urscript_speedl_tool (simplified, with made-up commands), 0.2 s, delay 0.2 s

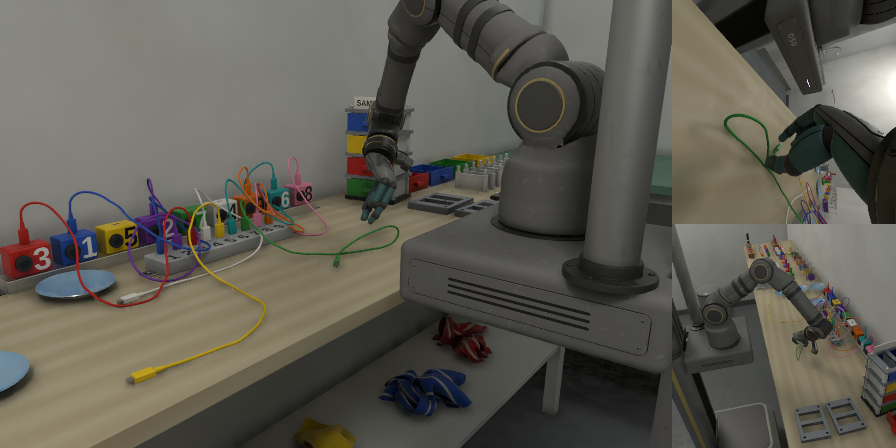R 59 264 1017, -41 89 -21, 26 -11 -96, 15, tips 13 20 105, 13 59 105, 6 36 62. Base. Camera 326, 0 26 96, 100 0 0

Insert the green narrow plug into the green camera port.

speedl(in_tool([-0.009, 0.030, 0.014, -0.09, 0.05, 1.31]), a=5)
rq_move(208)
set_thumb([0.000, 0.000, 0.000])
set_index([0.000, 0.000, 0.000])
set_middle([0.000, 0.000, 0.000])
set_base([0.000, 0.000, 0.00])
